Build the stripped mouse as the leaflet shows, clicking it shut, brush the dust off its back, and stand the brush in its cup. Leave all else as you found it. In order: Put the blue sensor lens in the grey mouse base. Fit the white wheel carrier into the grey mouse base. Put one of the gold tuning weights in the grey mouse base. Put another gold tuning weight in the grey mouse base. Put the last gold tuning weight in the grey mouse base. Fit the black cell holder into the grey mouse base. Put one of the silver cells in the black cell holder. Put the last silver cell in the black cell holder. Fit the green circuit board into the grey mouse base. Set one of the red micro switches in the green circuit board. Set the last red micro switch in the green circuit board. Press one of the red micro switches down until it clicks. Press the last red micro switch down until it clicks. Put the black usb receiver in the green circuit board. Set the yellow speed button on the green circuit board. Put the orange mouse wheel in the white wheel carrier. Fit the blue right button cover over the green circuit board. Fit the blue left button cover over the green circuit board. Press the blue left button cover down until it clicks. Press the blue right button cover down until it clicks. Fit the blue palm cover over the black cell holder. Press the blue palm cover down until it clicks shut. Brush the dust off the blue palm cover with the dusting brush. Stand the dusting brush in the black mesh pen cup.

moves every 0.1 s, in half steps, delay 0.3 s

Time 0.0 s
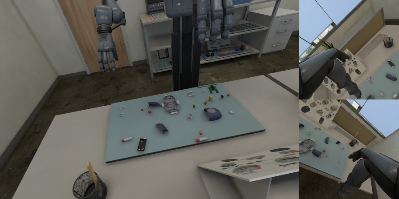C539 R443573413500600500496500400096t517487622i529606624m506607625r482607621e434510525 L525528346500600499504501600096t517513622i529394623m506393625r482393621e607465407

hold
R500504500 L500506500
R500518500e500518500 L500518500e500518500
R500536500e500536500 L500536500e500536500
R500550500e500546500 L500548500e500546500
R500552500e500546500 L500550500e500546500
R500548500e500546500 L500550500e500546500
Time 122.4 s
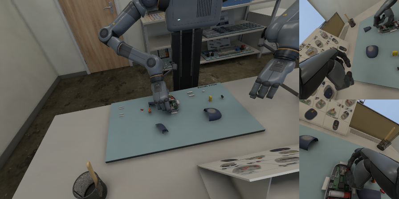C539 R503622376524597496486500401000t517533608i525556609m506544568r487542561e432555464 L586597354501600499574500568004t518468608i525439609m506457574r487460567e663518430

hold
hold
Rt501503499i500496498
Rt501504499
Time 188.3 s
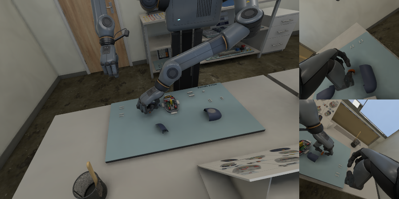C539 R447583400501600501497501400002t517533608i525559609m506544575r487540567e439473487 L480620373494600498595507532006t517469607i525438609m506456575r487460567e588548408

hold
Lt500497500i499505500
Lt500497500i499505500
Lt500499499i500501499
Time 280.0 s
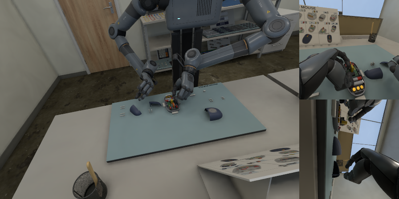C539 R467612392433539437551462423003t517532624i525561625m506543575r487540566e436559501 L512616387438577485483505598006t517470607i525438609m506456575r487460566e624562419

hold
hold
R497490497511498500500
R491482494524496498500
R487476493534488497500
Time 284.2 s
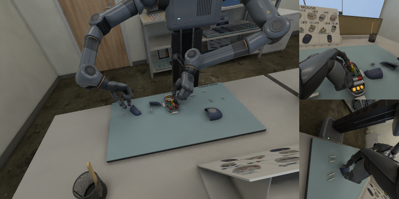C539 R454614383535581453567513573003t517534624i525563625m506543575r487540566e425539465 L512616387438577485483505598006t517470607i525438609m506456575r487460566e624562419

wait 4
R499512501500502503500
R500522503
R504524499
R506520491
R506512489
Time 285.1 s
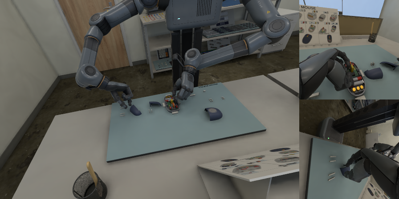C539 R454615383534581453567514573002t517536624i525567625m506543575r487540566e425539465 L512615387438577485483505598006t517470607i525438609m506456575r487460566e624562419

R506506491
R504500496
R503500497
hold
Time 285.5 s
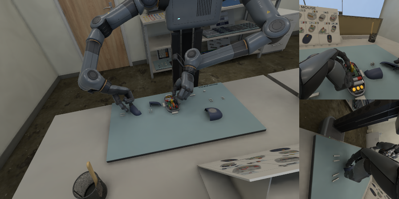C539 R454619382534581452568514572002t517536624i525567625m506543575r487540566e426542463 L512616387438577485483505598006t517470607i525438609m506456575r487460566e624562419

hold
hold
Rt502514496i499495500
hold
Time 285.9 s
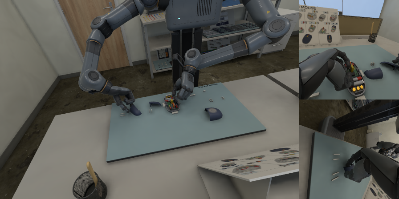C539 R455620381534581453568514572002t517536624i525567625m506543575r487540566e427542462 L512615387438577485483505598006t517470607i525438609m506456575r487460566e624562419

Rt502512496
hold
Rt502505497i500497499
Rt502507496i500496498
Rt503508495i500495497
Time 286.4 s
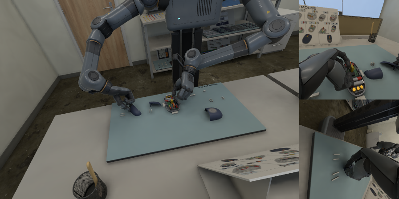C539 R455620381534581452568514572000t518547621i525563625m506543575r487540566e427542462 L512615387438577485483505598006t517470607i525438609m506456575r487460566e624562419

Rt503509495i500494497
Ri499492497
Rt502508497i499491498
hold
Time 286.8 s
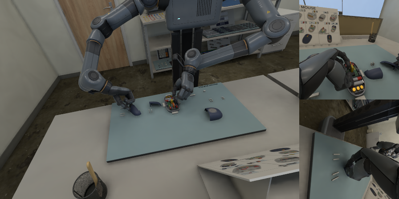C539 R455620381534581452568514572000t519549619i525563624m506543575r487540566e427542462 L512615387438577485483505598006t517470607i525438609m506456575r487460566e624562419

hold
R501496501
R503494500
R501492499
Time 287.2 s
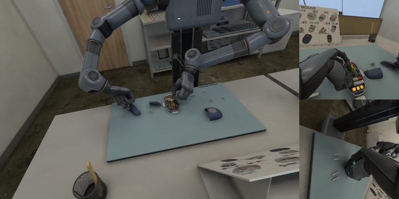C539 R455619381534581452568514572000t519550619i525563624m506543575r487540566e427542462 L512615387438577485483505598006t517470607i525438609m506456575r487460566e624562419

R501492499
R500492500
R500494500
hold
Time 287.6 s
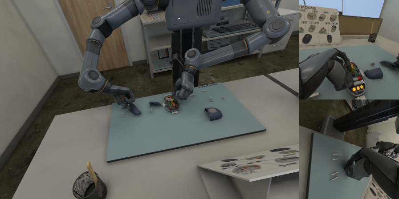C539 R455619381534581452568514572000t519550619i525563625m506543575r487540566e426542462 L512616387438577485483505598006t517470607i525438609m506456575r487460566e624562419

hold
hold
R501486501
R504472501
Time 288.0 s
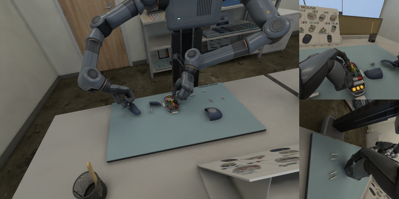C539 R455617381534581452568514572000t519550619i525563625m506543575r487540566e426541462 L512615387438577485483505598006t517470607i525438609m506456575r487460566e624562419

R516466501501504499500
R531466503503510497500
R545476503503514494500
R554486505504518493500
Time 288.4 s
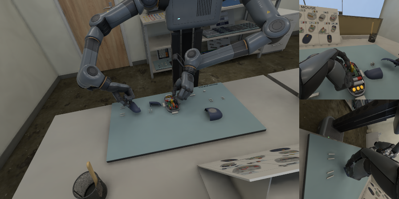C539 R456614381534581452568514572000t519550619i525563625m506543575r487540566e426539463 L512616387438577485483505598006t517470607i525438609m506456575r487460566e624562419

R558494504507520493500
R559496505507520493500
R559498505504518493500
R558498504504518493500
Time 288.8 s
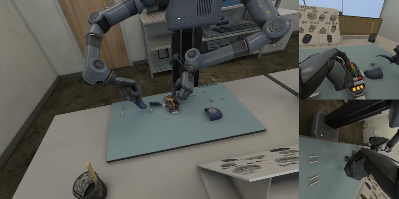C539 R466609382531582451576509564000t519550619i525563625m506543575r487540566e424537466 L512616387438577485483505598006t517470607i525438609m506456575r487460566e624562419

R558500504504518493500 L501502501
R559500505503518491500 L501504501
R559502505503518491500 L500506500
R559504505503520491500 L500508500
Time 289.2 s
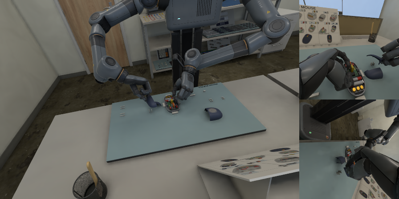C539 R478609382528583451585503553000t519550619i525563625m506543575r487540566e424538468 L512615387438577485483505598006t517470607i525438609m506456575r487460566e624562419

R558506504503520491500 L500508500
R555510504503518491500 L501506501
R540518503503512494500 L501506501
R521526501 L500506500
